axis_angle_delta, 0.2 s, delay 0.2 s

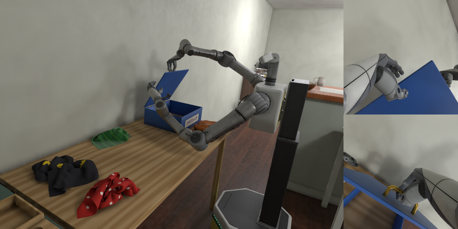R 775 10 1185, -10 0 -100, 100 1 -10, 0, tips 18 49 132, 22 59 136, 5 53 133, -12 59 131. L 780 199 1108, 29 -94 18, -79 -34 -50, 44, tips 14 -21 134, 25 -81 136, 6 -81 136, -12 -82 132. Base. Camera -115 1577 1426, 46 -83 -31, -86 -50 7

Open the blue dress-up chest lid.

right position: -0.2 0.1 0.6; rotation: -0.34 -0.94 0.01 0.6; thumb: 0.2 2.1 -1.0; index: 0.0 -1.9 -0.8; middle: 0.0 -0.6 -0.4; ring: 0.0 -0.2 -0.1
left position: -0.2 -1.1 0.0; rotation: -0.94 0.35 0.03 0.6; gripper: 4.4; thumb: 0.0 0.0 0.0
base: 0.0 0.0 0.0
